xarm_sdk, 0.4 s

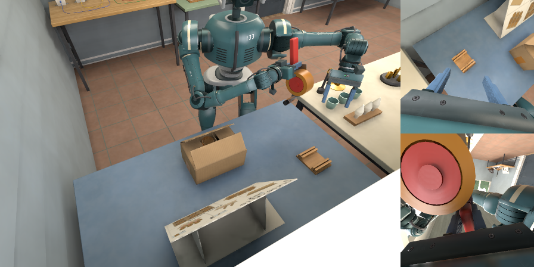R 230 258 339, -61 79 -3, -74 -58 -34, 22. L 416 385 278, 46 -17 -87, -37 -93 -1, 75. Base. Camera 1140 -131 891, -67 -3 -74, -2 100 -2
right.set_servo_cartesian([229.5, 257.6, 338.5, -94.3, 69.9, 33.5])
right.set_gripper_position(169)
left.set_servo_cartesian([416.1, 385.2, 278.3, -179.5, -29.6, -21.8])
left.set_gripper_position(580)
base.move(0.0, 0.0, 0.0)

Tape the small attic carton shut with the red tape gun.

right.set_servo_cartesian([296.3, 223.8, 415.3, -50.2, 57.8, 63.5])
right.set_gripper_position(0)
left.set_servo_cartesian([416.1, 384.7, 278.5, -179.4, -29.6, -21.8])
base.move(0.0, -0.1, 0.0)
